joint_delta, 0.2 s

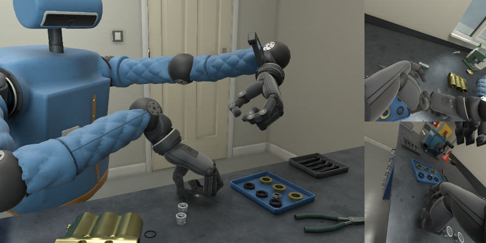R joints 82 41 -74 117 -134 81 -117, 554 -133 -1, 3 2 -100, 99 17 3, 8, tips 17 29 107, 25 64 109, 6 44 75, -13 40 67. L joints 102 -6 -60 22 113 -80 10, 629 -93 176, -62 -53 -58, -74 64 20, 11, tips 17 -27 107, 26 -65 109, 6 -43 75, -13 -40 67. Torso joints 270. Camera 757 -779 365, -34 90 -27, 94 35 0

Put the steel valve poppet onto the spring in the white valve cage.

R498499498498497498500496t500503501i500496500m500500500r500500500 L501498500495500499498500t500500500i500500500m500499499r500500500
